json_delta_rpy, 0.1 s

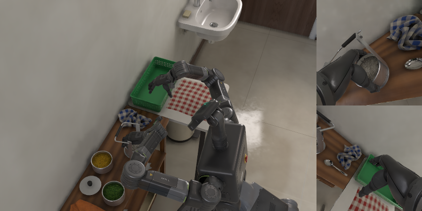R 455 -329 173, 0 0 -100, 100 0 0, 96, tips 15 -12 123, 21 106 124, 4 106 125, -13 107 122, -28 104 102. L 508 -55 38, 14 0 -99, -99 -4 -14, 96, tips 16 13 122, 21 -109 121, 4 -106 126, -13 -103 122, -28 -105 102. Base. Camera 34 998 1656, 21 -63 -75, -95 -31 -1

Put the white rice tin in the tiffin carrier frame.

{"left": {"position": {"x": 0.2, "y": -0.3, "z": -1.5}, "grip": 0.95, "thumb": {"thumb_x": 1.5, "thumb_y": 5.3, "thumb_z": -1.0}, "index": {"index_x": 1.4, "index_y": -5.0, "index_z": -1.2}, "middle": {"middle_x": 0.2, "middle_y": -4.4, "middle_z": 0.0}, "ring": {"ring_x": -1.4, "ring_y": -3.7, "ring_z": -0.5}}}
